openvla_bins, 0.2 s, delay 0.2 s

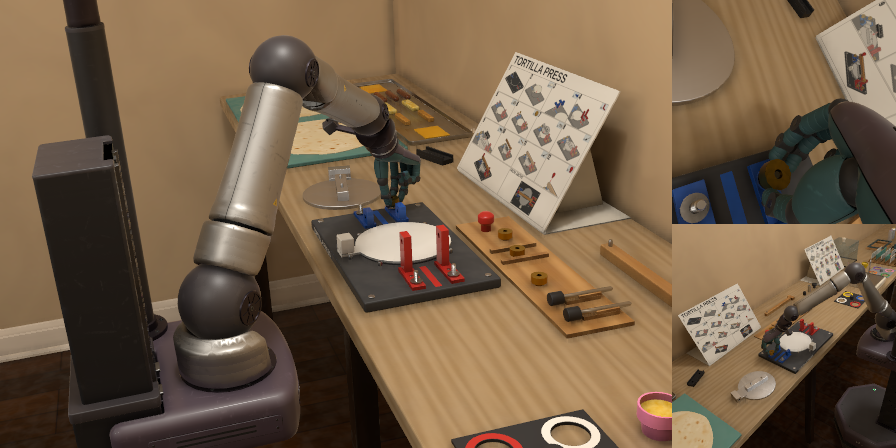R 117 -55 1740, 7 92 38, 52 -36 78, 22, tips 15 28 124, 24 65 125, 6 64 125, -10 41 66, -21 39 60. Base. Camera 682, -7 -92 -39

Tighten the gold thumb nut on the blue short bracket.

128 127 128 132 201 159 10 131 148 117 126 117 124 128 118 123 128 128 127 129 128 126 128 128 128
